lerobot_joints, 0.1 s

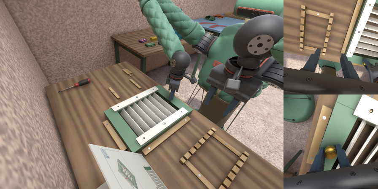R joints 130 29 -123 128 -68 61 135, 550 -32 55, 0 1 -100, 77 63 0, 28. L joints 126 52 -103 117 116 -94 69, 630 217 238, 0 0 -100, 9 -100 0, 51. Torso joints 465. Camera 990 320 532, -42 -62 -67, -84 54 3
{"right_j1.pos": 129.7, "right_j2.pos": 28.5, "right_j3.pos": -122.9, "right_j4.pos": 128.5, "right_j5.pos": -67.7, "right_j6.pos": 61.1, "right_j7.pos": 134.8, "right_grip.pos": 26, "left_j1.pos": 125.7, "left_j2.pos": 52.0, "left_j3.pos": -103.0, "left_j4.pos": 117.0, "left_j5.pos": 116.0, "left_j6.pos": -93.8, "left_j7.pos": 68.6, "left_grip.pos": 46, "t1.pos": 465.0}

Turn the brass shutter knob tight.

{"right_j1.pos": 131.4, "right_j2.pos": 27.6, "right_j3.pos": -124.6, "right_j4.pos": 128.5, "right_j5.pos": -66.6, "right_j6.pos": 59.5, "right_j7.pos": 149.2, "right_grip.pos": 40, "left_j1.pos": 125.7, "left_j2.pos": 52.0, "left_j3.pos": -103.0, "left_j4.pos": 116.9, "left_j5.pos": 116.0, "left_j6.pos": -93.8, "left_j7.pos": 68.6, "left_grip.pos": 46, "t1.pos": 464.8}
